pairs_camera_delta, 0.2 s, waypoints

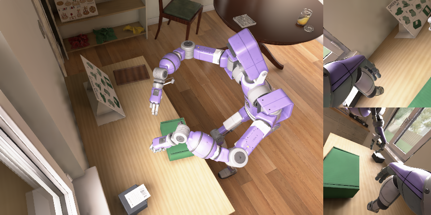R -30 10 1503, -6 72 69, -24 66 -71, 65, tips 15 7 125, 23 87 126, 7 86 126, -10 40 66. L -11 227 1330, -2 60 80, 100 3 0, 25, tips 15 -27 125, 23 -67 126, 6 -67 125, -10 -40 66. Base. Camera 1377, 3 -60 -80

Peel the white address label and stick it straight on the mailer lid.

R: position x=+4 y=-2 z=-2 rotation rx=+0.0 ry=-0.2 rz=+0.2 grip=-1 thumb thumb_x=+0 thumb_y=+0 thumb_z=+0 index index_x=+0 index_y=+0 index_z=+0 ring ring_x=+0 ring_y=+0 ring_z=+0 | L: position x=+4 y=-2 z=-2 rotation rx=-0.1 ry=-0.3 rz=+0.2 thumb thumb_x=+0 thumb_y=+0 thumb_z=+0 index index_x=+0 index_y=-1 index_z=+0 middle middle_x=+0 middle_y=+0 middle_z=+0 ring ring_x=+0 ring_y=+0 ring_z=-1 | base forward=-1 left=+0 turn_left=+0.1
